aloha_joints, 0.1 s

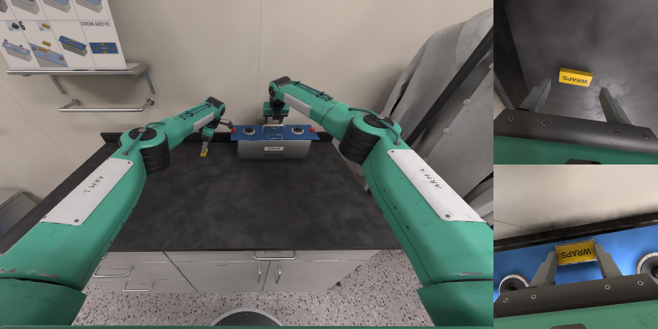R joints 94 8 -91 36 82 -71 29, 893 -127 142, 40 1 -92, 1 -100 0, 59. L joints 89 3 -101 25 81 -92 -68, 828 210 54, 0 34 -94, -100 0 0, 78. Torso joints 585. Base. Head 0 41. Camera 142 0 534, 75 0 -66, 0 -100 0
[1.556, 0.057, -1.762, 0.433, 1.411, -1.597, -1.193, 0.71, 1.635, 0.139, -1.595, 0.630, 1.423, -1.243, 0.505, 0.54, 0.585, 0.000, 0.000, 0.000, 0.002, 0.720]

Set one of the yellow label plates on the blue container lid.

[1.556, 0.058, -1.762, 0.434, 1.411, -1.597, -1.193, 0.71, 1.632, 0.139, -1.594, 0.630, 1.422, -1.241, 0.505, 0.51, 0.585, 0.000, 0.000, 0.000, 0.002, 0.720]
